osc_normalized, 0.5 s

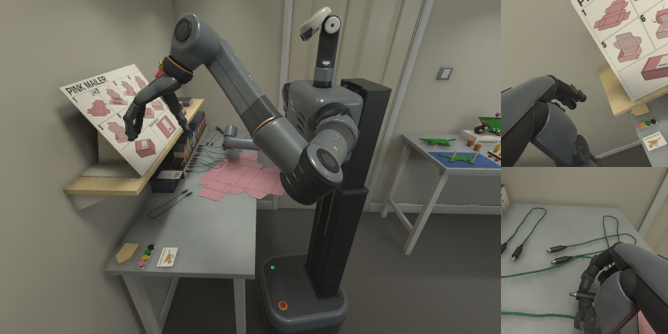R 365 -622 36, 40 -24 -88, -61 -79 -6, 0, tips 17 33 108, 25 55 109, 6 44 67, -13 42 60. L 556 240 523, 0 0 -100, -100 0 0, 96, tips 17 13 122, 29 -106 123, 6 -107 125, -18 -107 121. Base. Camera 428 817 743, -13 -85 -51, -99 15 0

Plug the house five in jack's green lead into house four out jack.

[-0.273, 0.028, -0.025, -0.009, 0.003, -0.549, 0.99, 0.000, 0.000, 0.000, 0.000, 0.006, 0.001, 0.000, 0.000, 0.008, -0.001, 0.001, -0.001, 0.000, 0.000, 0.000, 0.000, 0.000, 0.000, -1.00, 0.000, 0.000, 0.000, 0.000, 0.000, 0.000, 0.000, 0.000, 0.000, 0.000, 0.000, 0.000, 0.000, 0.000, 0.000]
